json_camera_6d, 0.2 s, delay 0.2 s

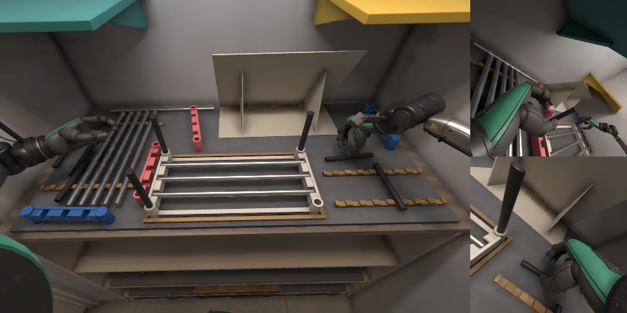R 326 -27 617, 2 69 72, -12 -72 69, 27, tips 15 26 124, 24 68 125, 6 68 125, -10 41 66, -22 39 59. L -331 -68 548, 100 4 -6, -7 67 -74, 27, tips 15 -26 125, 24 -68 125, 6 -68 126, -10 -40 66, -21 -39 59. Base. Head 14 43. Camera 502, -2 -69 -73
{"right": {"position": [0.326, -0.027, 0.617], "rotation": [-0.993, 0.097, -0.070, -0.119, -0.718, 0.686], "gripper": 0.027, "thumb": [0.015, 0.026, 0.124], "index": [0.024, 0.068, 0.125], "middle": [0.006, 0.068, 0.125], "ring": [-0.010, 0.041, 0.066], "little": [-0.022, 0.039, 0.059]}, "left": {"position": [-0.331, -0.068, 0.548], "rotation": [-0.012, -0.742, -0.671, -0.069, 0.670, -0.739], "gripper": 0.027, "thumb": [0.015, -0.026, 0.125], "index": [0.024, -0.068, 0.125], "middle": [0.006, -0.068, 0.126], "ring": [-0.010, -0.040, 0.066], "little": [-0.021, -0.039, 0.059]}, "base": [0.000, 0.000, 0.000], "head": [0.250, 0.751]}

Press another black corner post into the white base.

{"right": {"position": [0.326, -0.023, 0.622], "rotation": [-0.993, 0.099, -0.068, -0.118, -0.720, 0.684], "gripper": 0.027, "thumb": [0.015, 0.026, 0.125], "index": [0.024, 0.068, 0.125], "middle": [0.006, 0.068, 0.125], "ring": [-0.010, 0.040, 0.065], "little": [-0.021, 0.039, 0.059]}, "left": {"position": [-0.331, -0.068, 0.548], "rotation": [-0.012, -0.741, -0.671, -0.069, 0.670, -0.739], "gripper": 0.027, "thumb": [0.015, -0.026, 0.125], "index": [0.024, -0.068, 0.125], "middle": [0.006, -0.068, 0.126], "ring": [-0.010, -0.040, 0.066], "little": [-0.021, -0.039, 0.059]}, "base": [0.000, 0.000, 0.000], "head": [0.251, 0.750]}
